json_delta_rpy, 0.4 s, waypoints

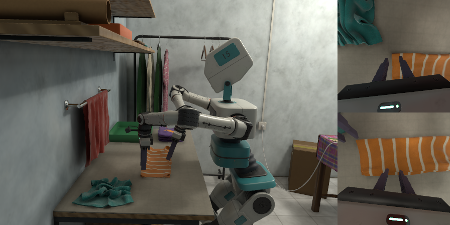R 383 -1 784, 31 -3 -95, -19 -98 -3, 38. L 521 148 788, 4 -7 -100, 20 -98 8, 38. Base. Camera 397 1457 1349, 0 -98 -20, -100 0 3

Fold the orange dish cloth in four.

{"right": {"position": {"x": 2.0, "y": 115.3, "z": -12.1}, "rotation": {"roll": -4.4, "pitch": 1.9, "yaw": 11.7}}, "left": {"position": {"x": -4.2, "y": -3.4, "z": -29.5}, "rotation": {"roll": 0.3, "pitch": 5.4, "yaw": -9.6}}}
